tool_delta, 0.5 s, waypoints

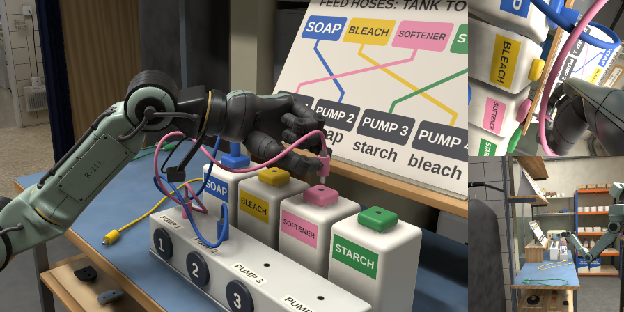R 134 235 662, 81 32 -49, 52 -4 85, 4, tips 23 36 130, 26 65 133, 8 54 75, -14 52 66. Base. Camera 443, 0 32 95, 100 0 0

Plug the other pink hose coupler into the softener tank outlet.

R511500503502507496496t501513493i502484489m500500501r500500500 B500500500
